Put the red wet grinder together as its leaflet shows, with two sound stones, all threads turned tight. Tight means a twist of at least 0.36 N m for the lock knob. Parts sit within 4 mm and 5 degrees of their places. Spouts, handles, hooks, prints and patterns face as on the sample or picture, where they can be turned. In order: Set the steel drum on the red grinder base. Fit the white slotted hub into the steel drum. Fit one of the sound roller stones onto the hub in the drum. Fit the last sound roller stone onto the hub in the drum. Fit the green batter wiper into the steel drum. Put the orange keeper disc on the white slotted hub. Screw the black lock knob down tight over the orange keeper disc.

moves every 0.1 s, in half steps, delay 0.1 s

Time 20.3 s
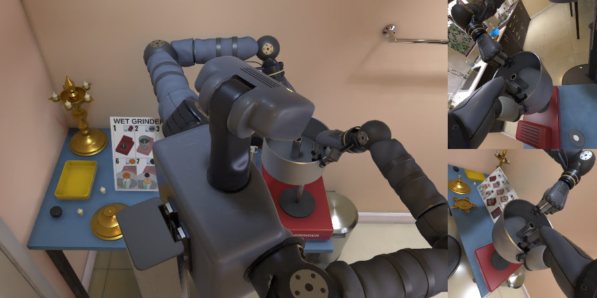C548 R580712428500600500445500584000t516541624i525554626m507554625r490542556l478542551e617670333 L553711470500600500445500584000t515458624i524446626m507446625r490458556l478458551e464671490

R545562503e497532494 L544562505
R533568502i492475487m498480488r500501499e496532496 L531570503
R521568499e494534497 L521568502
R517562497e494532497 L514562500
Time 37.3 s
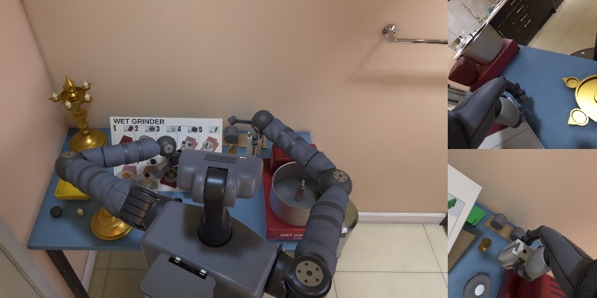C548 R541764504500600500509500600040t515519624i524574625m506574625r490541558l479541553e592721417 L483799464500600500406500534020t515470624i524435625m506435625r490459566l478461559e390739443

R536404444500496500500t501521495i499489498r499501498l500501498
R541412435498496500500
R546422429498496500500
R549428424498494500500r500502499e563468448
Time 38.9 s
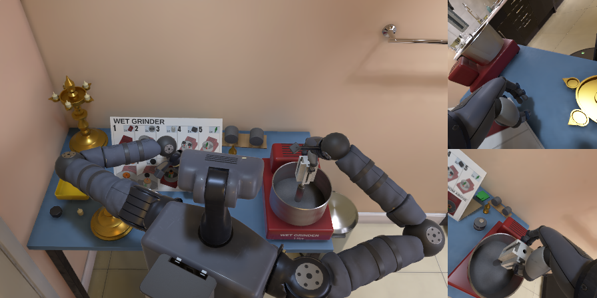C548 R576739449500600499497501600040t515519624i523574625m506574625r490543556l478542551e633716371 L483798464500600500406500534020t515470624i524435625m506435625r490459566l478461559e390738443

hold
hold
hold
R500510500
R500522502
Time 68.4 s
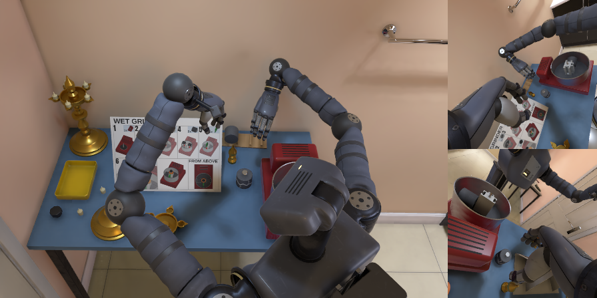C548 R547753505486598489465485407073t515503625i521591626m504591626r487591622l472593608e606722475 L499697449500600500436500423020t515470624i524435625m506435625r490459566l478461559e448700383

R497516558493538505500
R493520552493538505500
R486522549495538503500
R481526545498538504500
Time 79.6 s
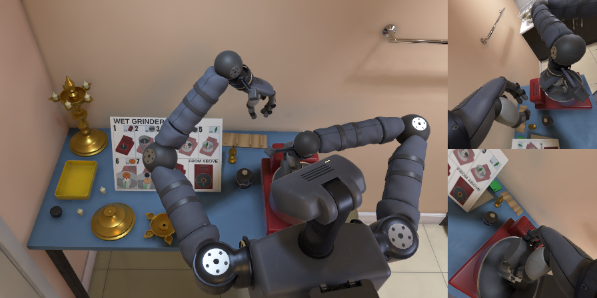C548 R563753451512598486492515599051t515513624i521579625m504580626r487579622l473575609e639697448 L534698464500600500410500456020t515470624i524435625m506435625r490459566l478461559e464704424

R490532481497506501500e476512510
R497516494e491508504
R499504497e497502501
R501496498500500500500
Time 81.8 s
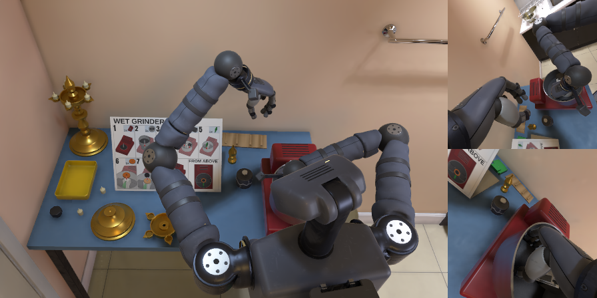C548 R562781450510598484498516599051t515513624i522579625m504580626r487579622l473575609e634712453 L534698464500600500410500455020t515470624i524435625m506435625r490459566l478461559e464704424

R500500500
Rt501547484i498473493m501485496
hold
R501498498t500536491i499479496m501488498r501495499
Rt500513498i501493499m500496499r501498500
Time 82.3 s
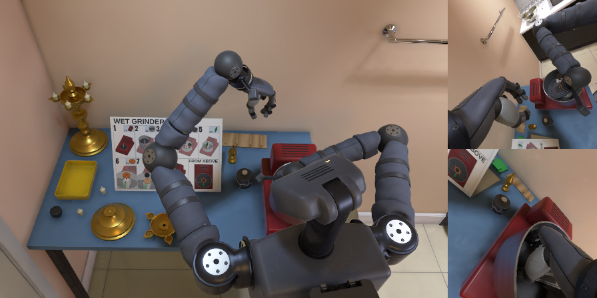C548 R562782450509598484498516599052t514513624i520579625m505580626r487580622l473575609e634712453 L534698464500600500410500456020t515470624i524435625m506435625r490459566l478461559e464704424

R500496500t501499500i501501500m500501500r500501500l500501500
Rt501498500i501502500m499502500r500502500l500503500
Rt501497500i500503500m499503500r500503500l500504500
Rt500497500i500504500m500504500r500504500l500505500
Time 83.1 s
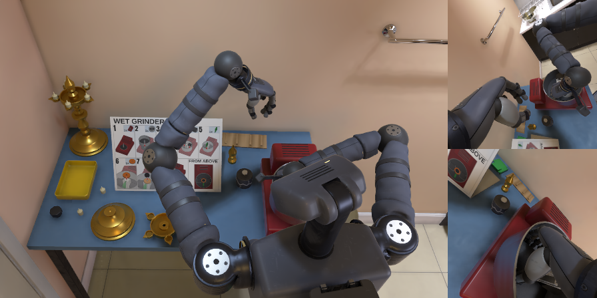C548 R562781450509598484498516599073t515502624i521590626m504590626r487590622l472588609e634712453 L534698464500600500410500456020t515470624i524435625m506435625r490459566l478461559e464704424

R501482498t500503500l500501500
R500460500
R500432500l500502500
R502410501e509446487
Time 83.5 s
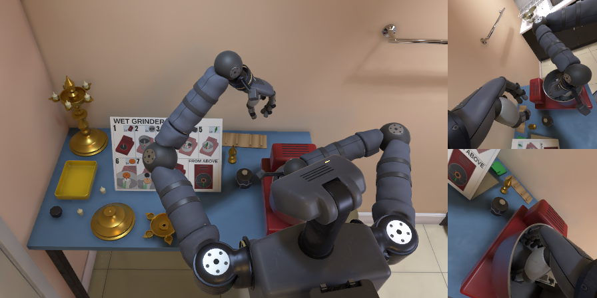C548 R562773450509598484498516599068t515505624i521588626m504588626r487589622l472590609e635708452 L534698464500600500410500455020t515470624i524435625m506435625r490459566l478461559e464704424

R511400504500498500500e527440481
R524400511501496503500
R549414523503494504500
R570432534503490504500
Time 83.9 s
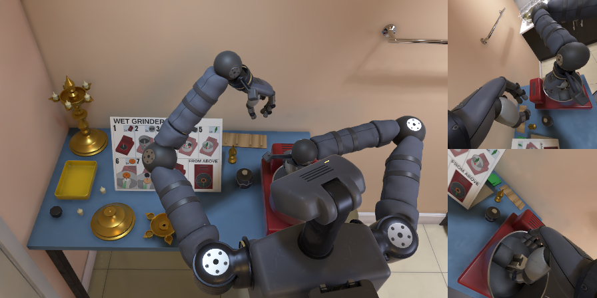C548 R569751454508599486495515599068t515505624i521588626m504588626r487589622l473589609e645698446 L534698464500600500410500455020t515470624i524435625m506435625r490459566l478461559e464704424

R583444539502488505500
R586450543503488506500
R586458543503488506500
R582466541504488505500e581520435
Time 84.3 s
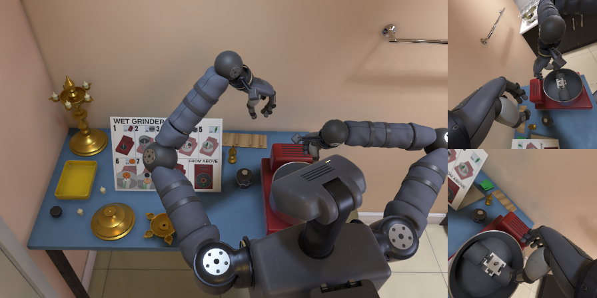C548 R585742462505599488486513598068t515505624i521588626m504588626r487589622l473589609e666701434 L534698464500600500410500456020t515470624i524435625m506435625r490459566l478461559e464704424

R567480532503492504500e559514446
R546494523501494503500e538516464
R523500513
R507500504
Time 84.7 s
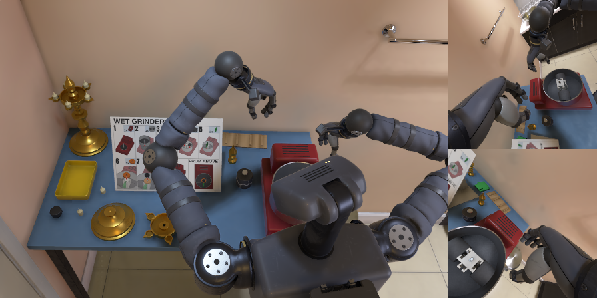C548 R596739467503599489481511598068t515505624i521588626m504588626r487589622l473589609e675704425 L534698464500600500410500455020t515470624i524435625m506435625r490459566l478461559e464704424

hold
hold
hold
hold
hold
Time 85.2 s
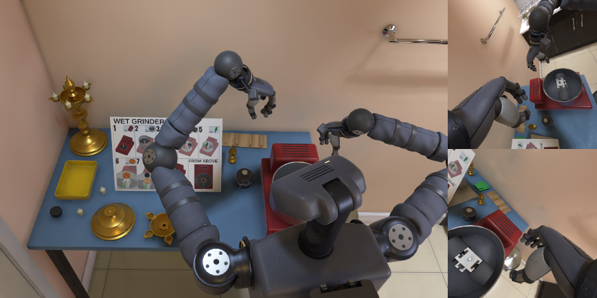C548 R596739467503599489481511598068t515505624i521588626m504588626r487589622l473589609e675704425 L534698464500600500410500455020t515470624i524435625m506435625r490459566l478461559e464704424

R498502499
hold
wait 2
B500500502
B500500509
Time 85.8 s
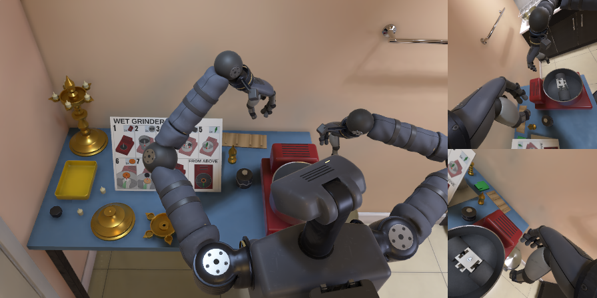C548 R596740467503599489481511598068t515505624i521588626m504588626r487589622l473589609e675704426 L534698464500600500410500455020t515470624i524435625m506435625r490459566l478461559e464704424

B500500519
R497498501 B500500530
L496500500 B500500540
R496500500 B500500549
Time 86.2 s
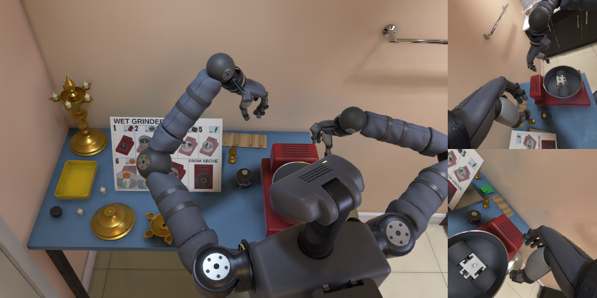C548 R586740469504599490474511596068t515505624i521588626m504588626r487589622l473589609e668704434 L525698462500600500414500448020t515470624i524435625m506435625r490459566l478461559e458704416

L497500498 B500500557
B500500564
B500500570
R497498500 B500500574
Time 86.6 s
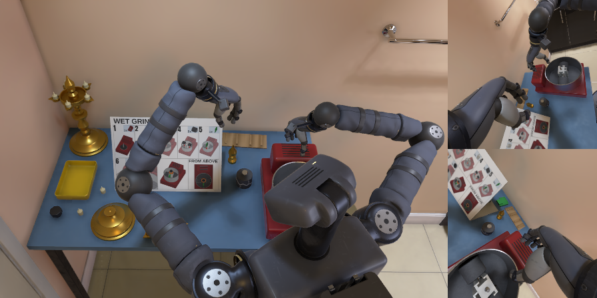C548 R562740472506599490456511589068t515505624i521588626m504588626r487589622l473589609e650704453 L504698453500600500425500434020t515470624i524435625m506435625r490459566l478461559e447704396

R497498500501498501500 L499500499 B500500578
B500500581
B500500582
L499498498 B500500582
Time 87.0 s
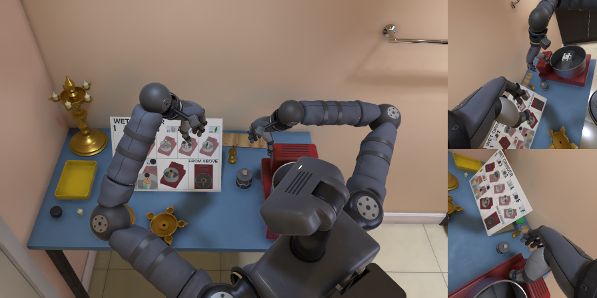C548 R532740468507599493436510576068t515505624i521588626m504588626r487589622l473589609e623704471 L480698436500600500443500418020t515470624i524435625m506435625r490459566l478461559e438704367

B500500581
B500500578
L502500499 B500500574
R502500499 B500500569
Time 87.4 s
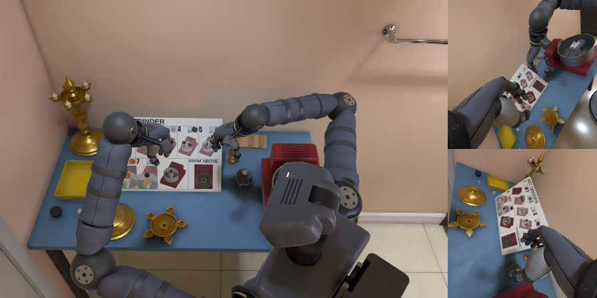C548 R505740458509599494420510559068t515505624i521588626m504588626r487589622l473589609e592704481 L461698415500600500463500407020t515470624i524435625m506435625r490459566l478461559e437704338

B500500562
B500500555
B500500547
R502500502 L502500502 B500500538
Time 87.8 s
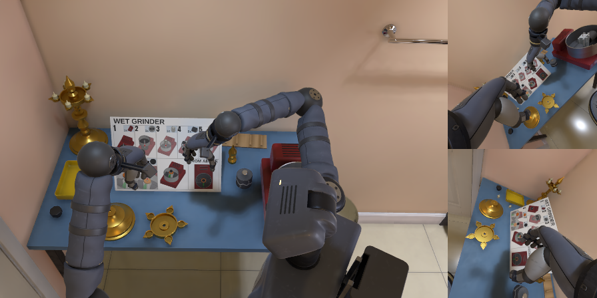C548 R485740446510599496411510544068t515505624i521588626m504588626r487589622l473589609e569704485 L450698395500600500481500402020t515470624i524435625m506435625r490459566l478461559e440704317

B500500527
R502500502500502500500 B500500517
R504500503 L502500504 B500500508
R502500502
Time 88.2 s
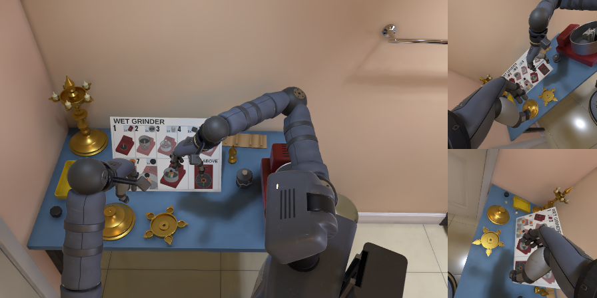C548 R481740443510599497409511540068t515505624i521588626m504588626r487589622l473589609e561704485 L448698391500600500485500401020t515470624i524435625m506435625r490459566l478461559e442704311

hold
hold
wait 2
Rt500499500i500502500m500501499
Rt500494501i501508501m500505500r500488498l500496501
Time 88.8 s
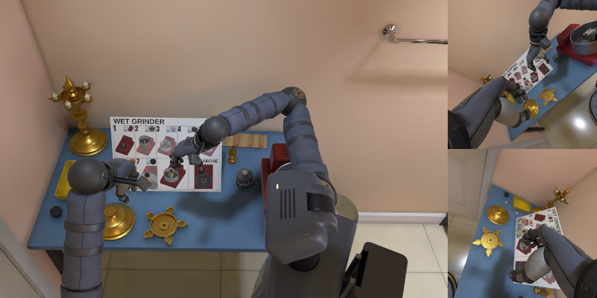C548 R481740443510599497409510541068t515505624i521588626m504588626r487589622l473589609e561704485 L449698391500600500485500401020t515470624i524435625m506435625r490459566l478461559e442704311

Rt500488500i501511500m501511500r501463482l504471499
Rt500485498i502514498m502515500r502453458l507451479
Rt500489498i502510498m502513500r503468452l506457455
Rr501487467l502480453
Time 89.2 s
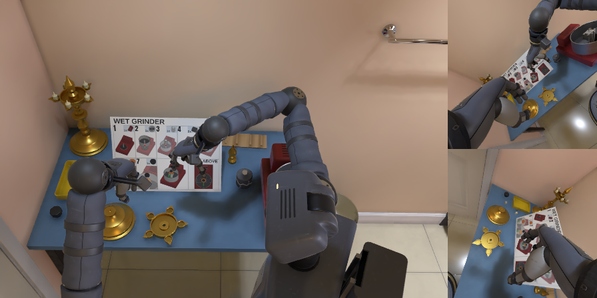C548 R481740443510599497409510541094t515492624i523602625m506601626r489545593l478547600e561704485 L449698391500600500485500401020t515470624i524435625m506435625r490459566l478461559e442704311

Rr501498487l499500471
Rr500500497l500502492
Rr500500498l501500498
R500498500t500508501i500497501m500497499r500500495l501500498
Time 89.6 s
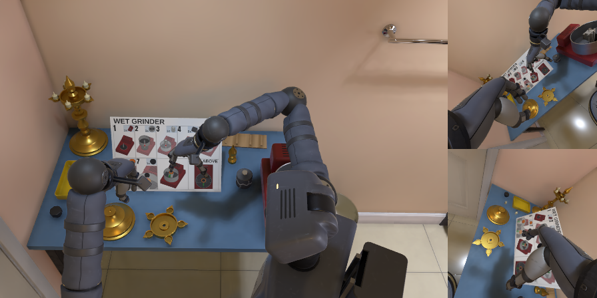C548 R481740443510599497409510541096t515488623i524606624m506606626r490540571l479539562e561704485 L449698391500600500485500401020t515470624i524435625m506435625r490459566l478461559e442704311

R501482506t500517501i500489501m500489499r500500496
R503462512500498500500t500516501i500486501m500489500
R504434524498496502500t500508500i500488500m500487500
R506410536498496502500t500502500i500498500m500499500
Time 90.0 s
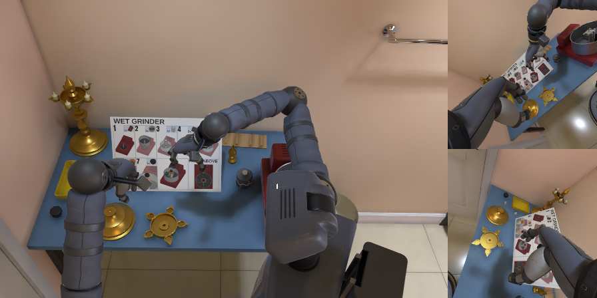C548 R482734445510599497409511540076t515504624i524593626m506596625r490540567l479539559e563703485 L449698391500600500485500401020t515470624i524435625m506435625r490459566l478461559e442704311

R509400545498494502500t500514500i499496501m500493500r500500498l500500499
R510402553498494504500t500503500i500498500m500497500r500500499l499500500
R511414569498492504500m500495500l500500501e524486497
R513430583496490504500t500495500i500499499m500497500l500500501
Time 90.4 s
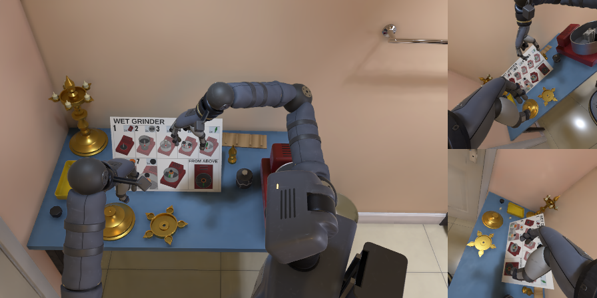C548 R483714455507600495407509536063t515511624i524589626m506589625r490540566l478539559e567699484 L449698391500600500485500401020t515470624i524435625m506435625r490459566l478461559e442704311

R514462597496488504500i500498500
R517496605497488506500i500498500
R517526607497488506500
R517544603497486506500
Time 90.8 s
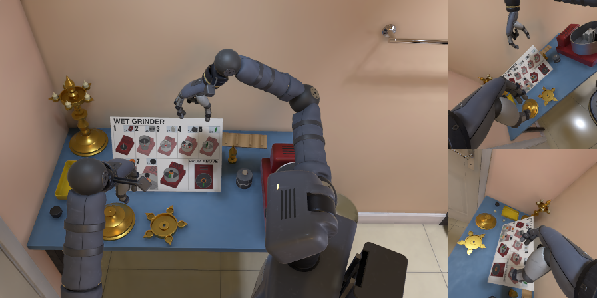C548 R487709479504600492404506526065t515507624i524587626m506587625r490540566l478539560e574704485 L449698391500600500485500401020t515470624i524435625m506435625r490459566l478461559e442704311

R514554597496488504500
R514558595496488504500
R514564593497488506500
R514568591497490506500
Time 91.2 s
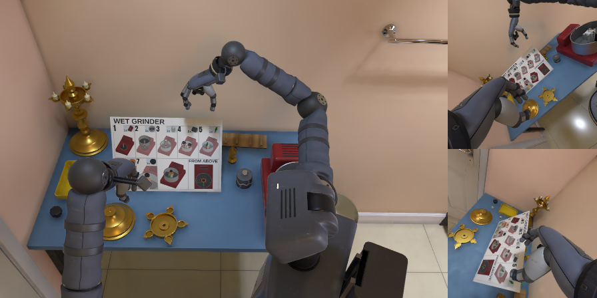C548 R490720497502599490402503518065t515507624i524587626m506587625r490540566l478539560e581711485 L449698391500600500485500401020t515470624i524435625m506435625r490459566l478461559e442704311

R513574583496490504500
R512580575496490504500e510514499
R511588567496492502500e506512499
R510594559498494502500
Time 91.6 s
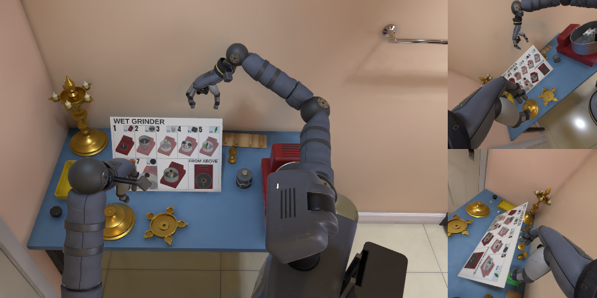C548 R492736514499599486401501511065t515507624i524587626m506587625r490540566l478539560e583715486 L449698391500600500485500401020t515470624i524435625m506435625r490459566l478461559e442704311

R507602550498494502500
R506604542498494502500
R506606536
R505606532500496502500
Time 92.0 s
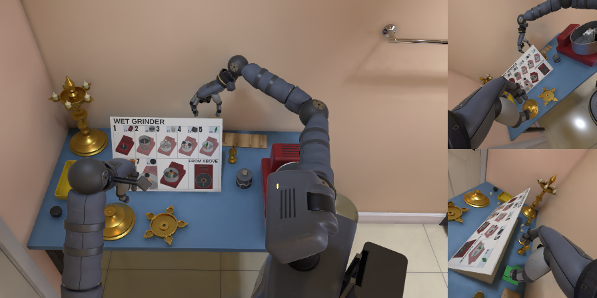C548 R494758524499599484400500506065t515507624i524587626m506587625r490540566l478539560e581719486 L449698391500600500485500401020t515470624i524435625m506435625r490459566l478461559e442704311

R503608530500496502500
R503608528498498502500
R504608524498498502500e466526504
R504604522
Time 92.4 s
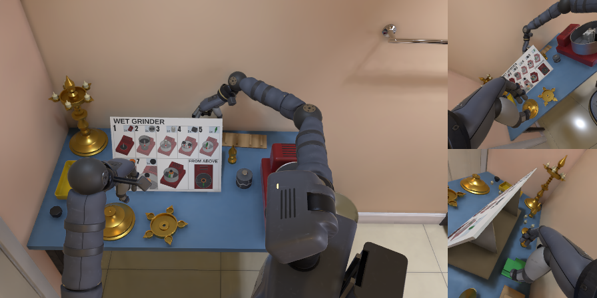C548 R495781530498599483400498504065t515507624i524587626m506587625r490540566l478539560e575725486 L449698391500600500485500401020t515470624i524435625m506435625r490459566l478461559e442704311

R502584516500498500500
R501560508
R500530502
hold
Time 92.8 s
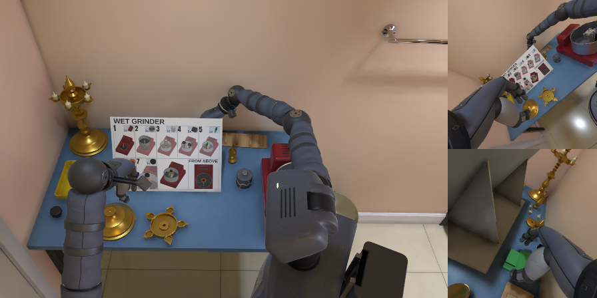C548 R495797533498598483400498503065t515507624i524587626m506587625r490540566l478539560e569731486 L449698391500600500485500401020t515470624i524435625m506435625r490459566l478461559e441704311

R500498500
hold
hold
hold
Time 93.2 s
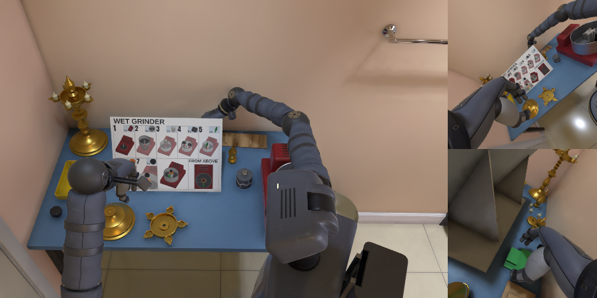C548 R495798533498598483400498503065t515507624i524587626m506587625r490540566l478539560e569731486 L449698391500600500485500401020t515470624i524435625m506435625r490459566l478461559e441704311

hold
hold
R500498498
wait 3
R498512500
R498528502502500502500
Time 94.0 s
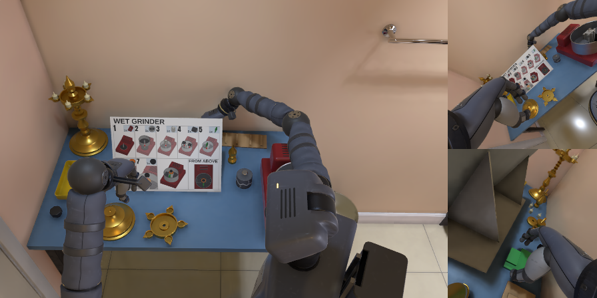C548 R495798533498598483400498503065t515507624i524587626m506587625r490540566l478539560e569731486 L449698391500600500485500401020t515470624i524435625m506435625r490459566l478461559e441704311

R498540500
R500546500
R500538500
R498526500
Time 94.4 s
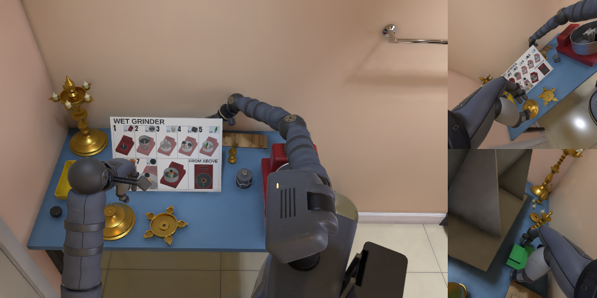C548 R495807534497599484400497503065t515507624i524587626m506587625r490540566l478539560e566735485 L449698391500600500485500401020t515470624i524435625m506435625r490459566l478461559e441704311

R500512500
hold
R502502500
hold
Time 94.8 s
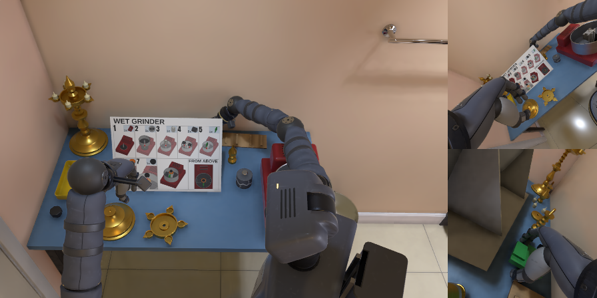C548 R495808533497599484400497503065t515507624i524587626m506587625r490540566l478539560e566736485 L449698391500600500485500401020t515470624i524435625m506435625r490459566l478461559e441704311

hold
hold
hold
R500494498
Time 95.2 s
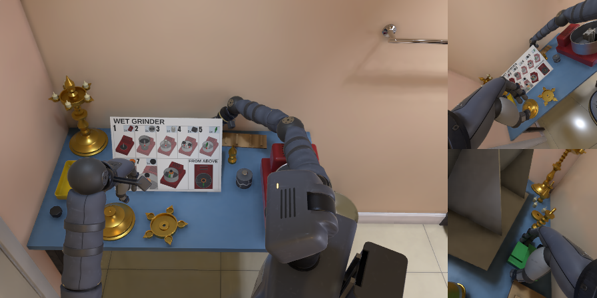C548 R495809534497599484400497503065t515507624i524587626m506587625r490540566l478539560e566736485 L449698391500600500485500401020t515470624i524435625m506435625r490459566l478461559e441704311

R500490496
R500492496
R499498494
R500504496
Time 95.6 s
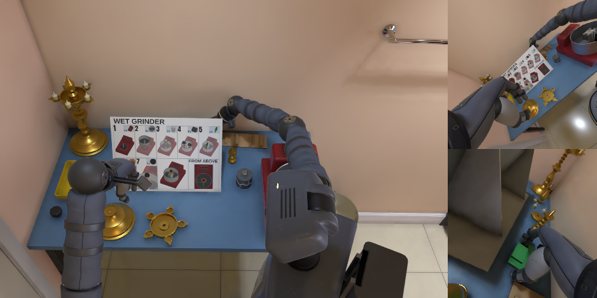C548 R495807533497599484400497503065t515507624i524587626m506587625r490540566l478539560e567735485 L449698391500600500485500401020t515470624i524435625m506435625r490459566l478461559e441704311

R500508498
R500506500
hold
hold
